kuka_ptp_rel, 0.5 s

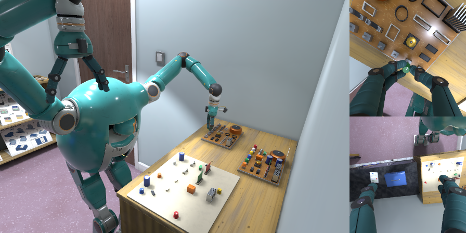R joints 29 147 29 85 -31 114 121, 330 -290 448, 0 0 -100, 0 100 0, 126, tips 0 -75 146, 12 74 147, -12 74 147. L joints 56 124 -49 119 -71 67 -36, 350 477 70, -3 5 -100, 56 -82 -6, 5, tips 0 11 145, 12 -11 146, -12 -11 147. Torso joints 400. Base. Camera 850 -575 624, -54 74 -40, 79 61 5

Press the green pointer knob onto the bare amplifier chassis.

L: PTP_REL {A1 0.31, A2 -0.32, A3 -2.09, A4 -1.32, A5 2.34, A6 -1.67, A7 -8.52}
L: GRIP(0.0)
